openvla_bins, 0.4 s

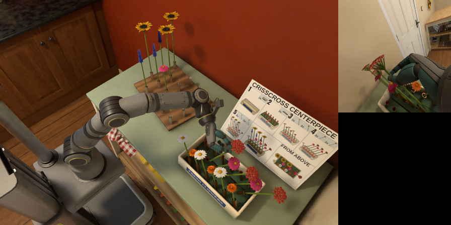R 215 130 824, 83 56 4, -50 77 -40, 0, tips 13 32 104, 14 47 106, 6 37 58. Base. Camera 1017, -1 -58 -81

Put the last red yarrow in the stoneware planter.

126 133 139 137 128 130 0 128 128 128 128 128 128 128 128 128 128 128 128
